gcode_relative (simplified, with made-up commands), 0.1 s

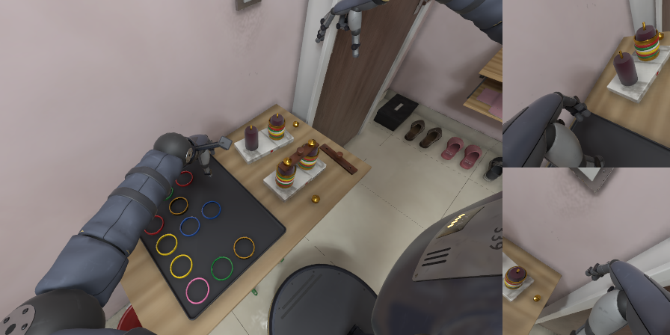R 540 -360 323, 0 0 -100, 100 0 0, 96, tips 15 -12 123, 24 105 124, 6 106 125, -10 40 66, -22 39 60. L 604 69 108, -5 -10 -99, -82 57 -1, 64, tips 15 -7 124, 24 -86 125, 6 -86 125, -10 -40 66, -21 -39 59. Base. Camera 209 222 645, 45 -35 -82, -65 -76 -3

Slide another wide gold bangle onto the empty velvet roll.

T2 G91 G1 X-0.4 Y22.7 Z-8.9 A-0.5 B0.3 C0.0 S63.9
